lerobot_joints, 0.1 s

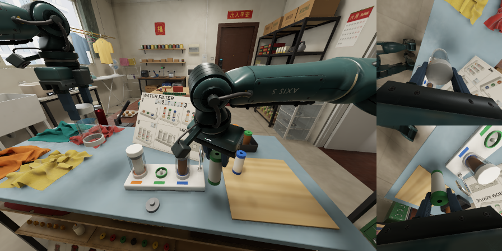R joints 122 28 -94 118 -75 101 -50, 372 -109 198, 25 -24 -94, 69 73 -1, 36. L joints 140 35 -125 73 -53 100 116, 494 269 298, 0 0 -100, 100 -4 0, 55. Torso joints 295. Base. Head -5 28. Camera 120 -8 432, 88 -8 -46, -9 -100 0
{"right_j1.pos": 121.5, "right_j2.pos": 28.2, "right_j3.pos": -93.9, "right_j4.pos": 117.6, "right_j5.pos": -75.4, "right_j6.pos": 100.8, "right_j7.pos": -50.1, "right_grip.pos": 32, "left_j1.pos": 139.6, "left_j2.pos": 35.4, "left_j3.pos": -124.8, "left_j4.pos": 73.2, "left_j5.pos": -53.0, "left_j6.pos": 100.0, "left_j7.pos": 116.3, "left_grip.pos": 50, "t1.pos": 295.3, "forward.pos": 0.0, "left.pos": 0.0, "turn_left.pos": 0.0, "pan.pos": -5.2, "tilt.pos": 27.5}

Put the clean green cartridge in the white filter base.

{"right_j1.pos": 119.7, "right_j2.pos": 20.0, "right_j3.pos": -92.6, "right_j4.pos": 112.0, "right_j5.pos": -77.7, "right_j6.pos": 99.0, "right_j7.pos": -53.3, "right_grip.pos": 0, "left_j1.pos": 139.6, "left_j2.pos": 35.5, "left_j3.pos": -124.8, "left_j4.pos": 73.2, "left_j5.pos": -52.9, "left_j6.pos": 100.0, "left_j7.pos": 116.3, "left_grip.pos": 41, "t1.pos": 295.3, "forward.pos": -0.1, "left.pos": 0.0, "turn_left.pos": 0.0, "pan.pos": -5.2, "tilt.pos": 27.5}
